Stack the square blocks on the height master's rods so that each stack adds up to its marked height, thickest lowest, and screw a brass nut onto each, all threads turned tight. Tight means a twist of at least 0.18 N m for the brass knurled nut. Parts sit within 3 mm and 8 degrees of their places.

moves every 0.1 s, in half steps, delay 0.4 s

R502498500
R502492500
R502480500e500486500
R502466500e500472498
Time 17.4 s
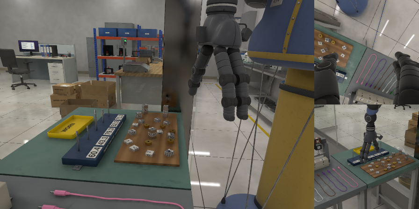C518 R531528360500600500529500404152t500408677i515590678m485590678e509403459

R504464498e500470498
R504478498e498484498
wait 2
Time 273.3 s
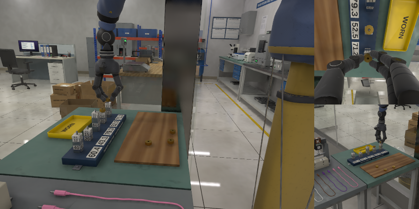C518 R444560469500600500401500511013t500482676i515518678m485518677e492416388

R500496496500576500500
R500498496500590500500t500510496i500491497m500492497
R500498498500596500500t500511496i500490497m500491497
R500496498500596500500t500512496
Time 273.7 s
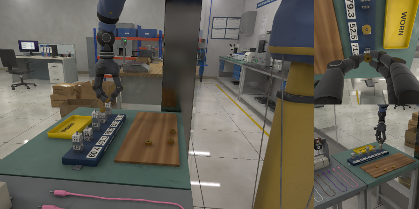C518 R444561469500600500403500525013t500482676i515517677m485518677e492416388

R500496498500598500500t500512495
R498498498500598500500i500490496
R498498498500596500500
R500496500500596502500
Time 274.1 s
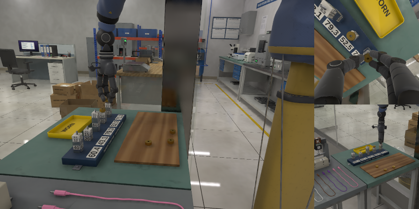C518 R444561468500600500439500580012t500482676i515517677m485517677e492416388

R500498500500596502500
R500498500500596500500
R500496500498596500500
R500498502498598500500
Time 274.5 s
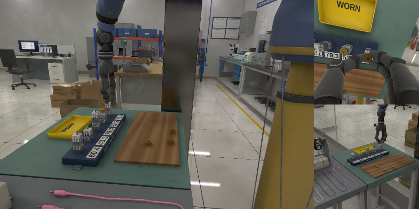C518 R443561468500600500508500600012t500483676i515517677m485518677e492415389

R502498502500598500500
R502498502500596500500
R502498502500596500500
R504498500500596500500
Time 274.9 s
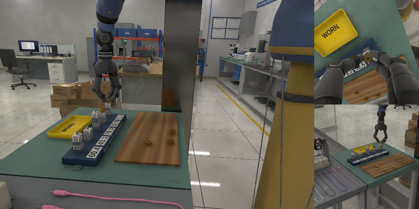C518 R443561468500600500572500570012t500482676i515517677m485518677e492414389

R504498500500598500500
R504498500500598500500
R504496500500596500500
R504496500498596500500e499502512
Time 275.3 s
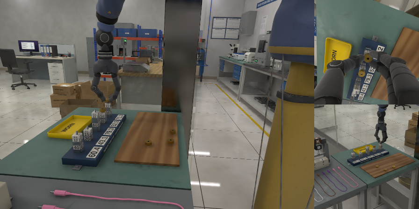C518 R442561469500600500600500505012t500482676i515517677m485517677e492414390

R506498501498596500500
R506496501500596500500
R506496501500596500500
R506496499500598500500
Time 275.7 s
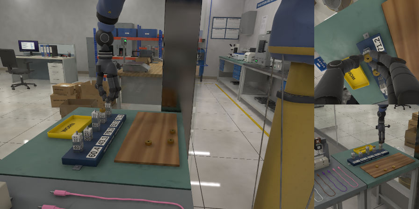C518 R443561469500600500578500437012t500482676i515517677m485517677e492413391

R506496499500598500500
R506496499500596500500
R506496499500596500500
R506496499500592500500
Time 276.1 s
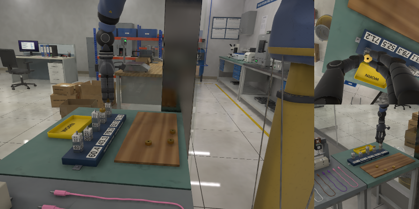C518 R443561470500600500517500401012t500482676i515516677m485517677e492411393

R504496498498580500500
R504496498498558500500
R504496498500528500500
hold
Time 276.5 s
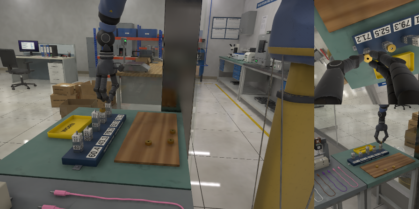C518 R444561469500600500448500415012t500482676i515516677m485517677e492409394

hold
Rt500510497i500492498m500493498
Rt500504499i500497499m500497499
Rt500499500i500501500m500501500
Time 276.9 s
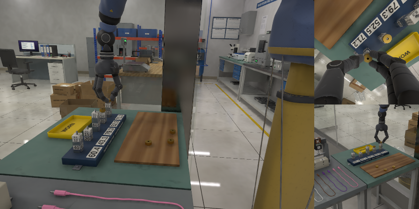C518 R444561469500600500422500438012t500482676i515516677m485517677e492408395

Rt500498500i500502500m500502500
Rt500497500i500503500m500503500
Rt500496500i500504500m500504500
hold
Rt500497500
Rt500498500
R502496500t500498500i500501500m500501500
R502496500500498500500i500502500
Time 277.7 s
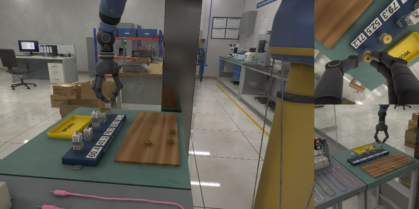C518 R444561469500600500422500437021t500478677i515521678m485522678e492408395

R502496500500476500500
R500494500500448500500
R500494500500424500500
R500494500500410502500
R500496500500404502500
R500496498502404500500
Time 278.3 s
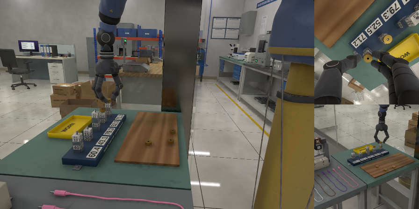C518 R444561469500600500427500432026t500475677i515524678m485523678e492408394

R500498498502404500500
R500498498500404500500
R500498498500404500500
R500496496500404502500
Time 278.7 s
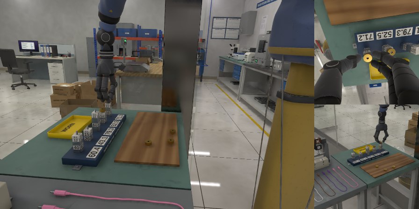C518 R443561470500600499481499402027t500475677i515524678m485524678e492410393

R500496498500404502500
R500496498500404500500
R502498496500404500500
R502496496502402502500
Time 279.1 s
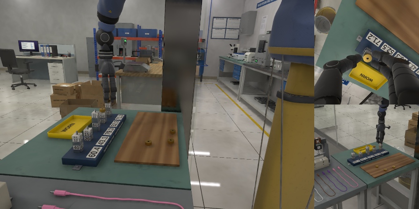C518 R443561469500600500558500419027t500475677i515524678m485524678e492412392

R502496496502402502500
R502496496500404500500
R504498496500404500500
R504498498500404500500
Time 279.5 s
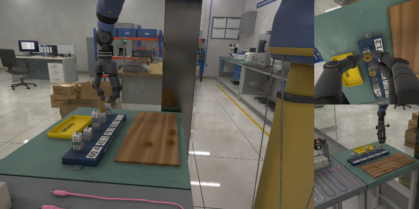C518 R442561469500600500595500469027t500475677i515524678m485524678e492413391

R504496498500404500500
R504496498500404500500
R504496500500404502500
R504496498500402502500
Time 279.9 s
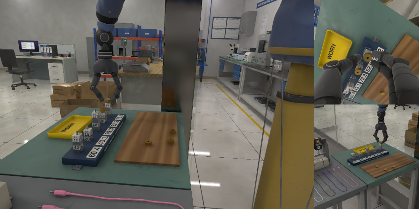C518 R443561468500600500592500540027t500475677i515524678m485524678e492414390

R504496498502402500500
R504496498502404500500
R506496501500404500500
R506496502500404500500
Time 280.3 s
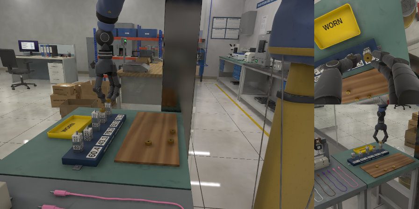C518 R443561468500600500543500590027t500475677i515524678m485524678e492415389

R506498501500404500500
R504498500500404500500
R504496502500404500500
R504496502500408500500
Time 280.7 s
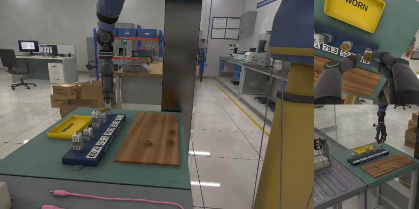C518 R443561468500600500472500596027t500475677i515524678m485524678e492415388

R504496502500418500500
R504496502500440500500t500505500i500496500m500496500e497508508
R502498500500470500500
Rt500505500m500496500
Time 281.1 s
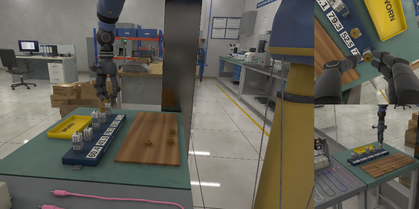C518 R444561468500600500415500553027t500475677i515524678m485524678e492416387

Rt500505500i500496500m500496500
Rt500505500i500496500m500496500
Rt500500499i500496500m500495500
Rt500503499i500500501m500499500
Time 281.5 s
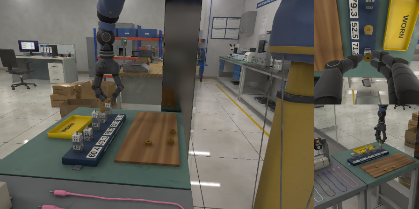C518 R444561469500600500401500511020t500479677i515521678m485521678e492417388

Rt500508497i500497499m500495498
Rt500514495i500493497m500492496
Rt500515494i500490496m500490496
R502496500500510500500m500490496
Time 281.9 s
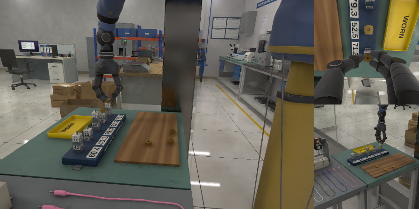C518 R444561469500600500401500511016t500480677i515518678m485518679e492417388

R502496498500534500500
R502496498500562500500
R500496498500582502500
R500496498500592500500m500489496
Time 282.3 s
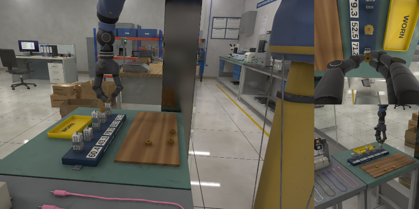C518 R444561469500600500401500512012t500483676i515517677m485518678e492417388

R500496498500596500500
R500496498500598500500
R500496498500598500500
R500496498500596500500
